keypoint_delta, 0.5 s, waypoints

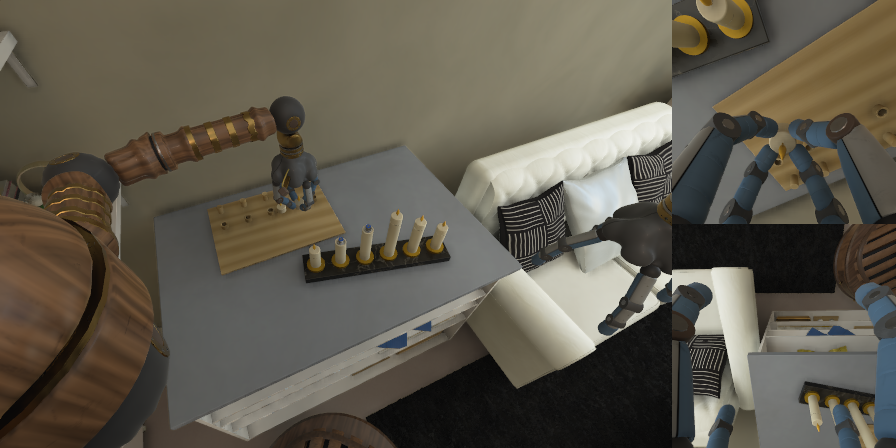R 519 526 303, 1 100 1, -93 1 38, 195, tips 0 -110 179, 109 0 179, 0 109 179, -109 0 179. L -113 658 636, -1 100 0, -80 0 -60, 25, tips 0 21 179, 23 0 178, 0 -24 179, -22 0 178. Base. Head 22 50. Camera 805, 0 77 64, 100 0 0

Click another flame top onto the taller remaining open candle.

R501500500500501499500500499r500500500 L653437407520501502484501496t500486492i483500491m500522488r517499491 B500500500
